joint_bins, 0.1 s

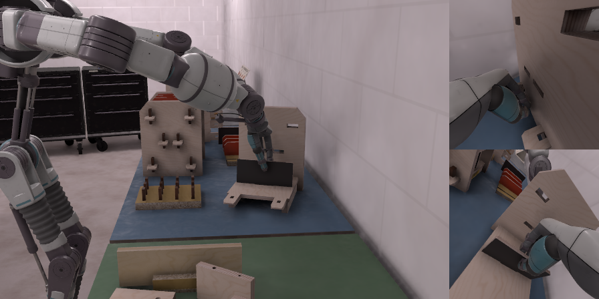R joints 98 50 -110 82 111 -31 -52, 787 -273 120, 19 -9 -98, 41 91 -1, 4, tips 19 40 154, 32 64 152, 9 65 152. L joints 94 10 -122 57 130 -14 7, 836 -143 48, -19 -43 -89, -91 41 0, 0, tips 20 -49 152, 33 -61 153, 8 -63 154. Torso joints 543. Base. Camera 559 -1708 565, 6 96 -26, 100 -7 -1

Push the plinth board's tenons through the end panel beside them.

128 130 129 129 128 127 126 0 128 128 128 128 128 128 128 128 128 128 128 128 128 128 128 128 0 128 128 128 128 128 128 128 128 128 128 128 128 128
